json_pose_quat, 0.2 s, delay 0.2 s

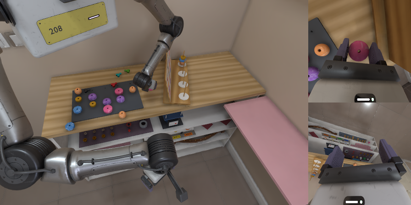R 506 -43 1081, 0 0 -100, 0 -100 0, 94. L 55 331 933, -28 60 -75, 91 42 0, 53. Base. Camera 630 -195 1679, -46 45 -76, 69 73 1
{"right": {"position": [0.506, -0.043, 1.081], "rotation": [0.000, -1.000, 0.000, 0.000], "gripper": 0.094}, "left": {"position": [0.055, 0.331, 0.933], "rotation": [0.301, -0.503, -0.788, -0.190], "gripper": 0.053}, "base": [0.000, 0.000, 0.000]}

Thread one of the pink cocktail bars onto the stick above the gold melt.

{"left": {"position": [0.050, 0.365, 1.045], "rotation": [0.313, -0.441, -0.824, -0.168], "gripper": 0.050}}
